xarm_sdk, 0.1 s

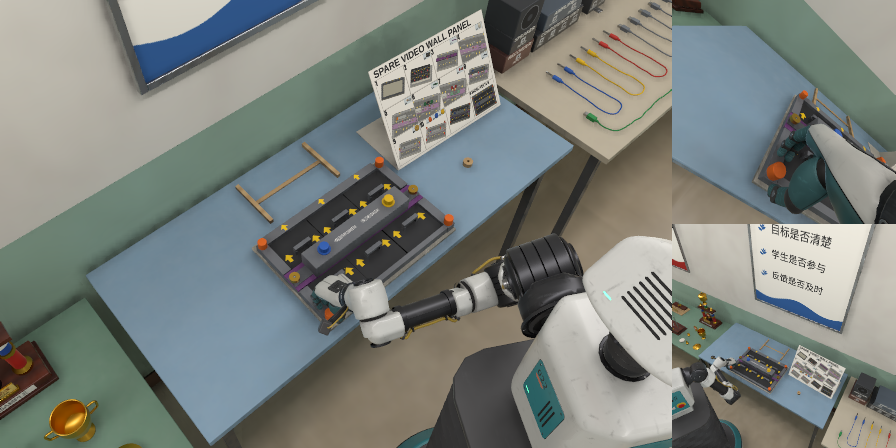R 311 -414 61, 0 0 -100, 50 -86 0, 40, tips 16 19 124, 24 74 125, 7 74 125, -10 41 61, -22 40 55. Base. Camera 415 230 1367, -10 -56 -82, -98 19 -1
arm.set_servo_cartesian([311.4, -414.5, 60.6, 179.9, 0.1, 30.2])
arm.set_gripper_position(358)
arm.move_thumb(15.6, 18.6, 124.4)
arm.move_index(24.2, 73.8, 125.2)
arm.move_middle(6.9, 74.4, 125.5)
arm.move_ring(-10.2, 41.3, 60.8)
arm.move_little(-22.0, 40.0, 55.2)
base.move(0.0, 0.0, 0.0)

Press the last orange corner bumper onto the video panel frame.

arm.set_servo_cartesian([311.1, -414.3, 60.7, 179.9, 0.1, 30.2])
arm.set_gripper_position(357)
arm.move_thumb(15.6, 18.9, 124.4)
arm.move_index(24.2, 74.1, 125.1)
arm.move_ring(-10.2, 40.3, 65.8)
arm.move_little(-21.0, 39.0, 59.2)
base.move(-0.1, -0.1, 0.0)
